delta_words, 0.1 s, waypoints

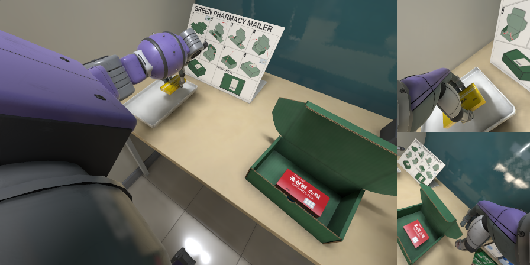R 402 207 74, 1 100 3, 40 -3 92, 34, tips 15 23 125, 21 71 126, 4 71 126, -12 72 122. L -100 472 630, 0 100 0, 79 0 -61, 50, tips 15 -15 124, 21 -80 126, 4 -80 125, -13 -79 122. Base. Head 46 53. Camera 546, 0 80 60, 100 0 0

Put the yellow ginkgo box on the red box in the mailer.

R away 1 tipaway 0 open 1t500500500 L right 10 up 20 near 20 cw 5 close 14t500488499i500507499m500503500r500502500 B500500500
